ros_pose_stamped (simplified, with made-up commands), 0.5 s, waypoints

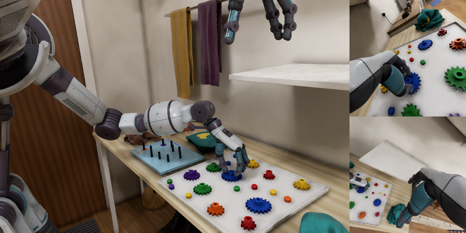R 566 -352 525, 0 0 -100, 100 0 0, 119, tips 21 -14 152, 30 130 154, 6 130 155. L 681 -65 37, 1 -2 -100, -55 83 -2, 28, tips 22 -34 153, 34 -83 154, 9 -82 154. Camera 165 -845 518, 35 90 -26, 92 -38 -8
right_pose: {position: {x: 0.5661, y: -0.3524, z: 0.5248}, orientation: {x: -0.707, y: -0.707, z: 0.000, w: 0.000}}
right_gripper: {position: 0.1190}
right_thumb: {thumb_x: 0.0213, thumb_y: -0.0136, thumb_z: 0.1519}
right_index: {index_x: 0.0299, index_y: 0.1296, index_z: 0.1536}
right_middle: {middle_x: 0.0057, middle_y: 0.1303, middle_z: 0.1545}
left_pose: {position: {x: 0.6807, y: -0.0648, z: 0.0374}, orientation: {x: -0.288, y: 0.958, z: -0.011, w: 0.002}}
left_gripper: {position: 0.0277}
left_thumb: {thumb_x: 0.0217, thumb_y: -0.0343, thumb_z: 0.1531}
left_index: {index_x: 0.0338, index_y: -0.0826, index_z: 0.1545}
left_middle: {middle_x: 0.0087, middle_y: -0.0822, middle_z: 0.1545}

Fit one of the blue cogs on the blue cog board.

right_thumb: {thumb_x: 0.0212, thumb_y: -0.0135, thumb_z: 0.1519}
right_index: {index_x: 0.0300, index_y: 0.1295, index_z: 0.1536}
left_pose: {position: {x: 0.6807, y: -0.0651, z: 0.0350}, orientation: {x: -0.287, y: 0.958, z: -0.011, w: 0.003}}
left_gripper: {position: 0.0283}
left_thumb: {thumb_x: 0.0213, thumb_y: -0.0339, thumb_z: 0.1531}
left_index: {index_x: 0.0338, index_y: -0.0825, index_z: 0.1545}
left_middle: {middle_x: 0.0087, middle_y: -0.0821, middle_z: 0.1545}
